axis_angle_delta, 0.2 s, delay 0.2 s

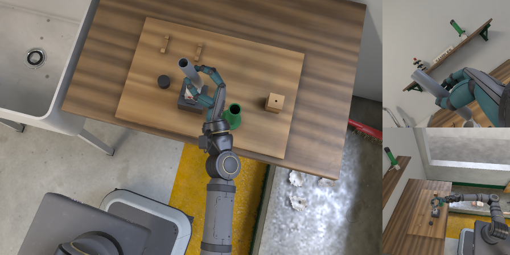R 543 -82 210, 39 92 4, 90 -39 19, 21, tips 12 22 105, 20 55 106, 6 55 105. Base. Camera 259 -181 961, 22 8 -97, 35 -94 0

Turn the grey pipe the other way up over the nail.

position: 0.1 -0.3 -0.3; rotation: 0.84 0.55 0.01 13.2; gripper: 0.6; thumb: 0.1 0.8 -0.2; index: 0.0 -0.5 -0.1; middle: 0.0 -0.2 -0.1
